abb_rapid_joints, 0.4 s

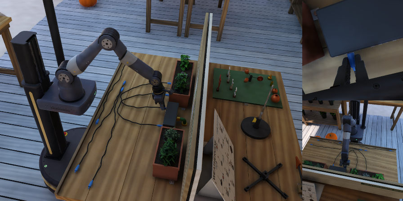R joints -4 52 74 -1 39 4, 637 38 42, 25 1 -97, 1 -100 0, 12. Torso joints 498. Base. Camera 781 -1210 1222, -13 73 -67, 98 20 3
MoveAbsJ [-4.0,52.0,74.2,-1.0,39.1,4.1], vmax, fine, tool0;
g_MoveTo 12.3;
Set_torso [498.4];
Set_base [0.0,0.0,0.0];

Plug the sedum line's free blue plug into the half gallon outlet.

MoveAbsJ [-4.1,53.4,71.4,-1.7,38.5,4.6], vmax, fine, tool0;
g_MoveTo 0.3;
Set_base [-0.3,0.0,0.0];
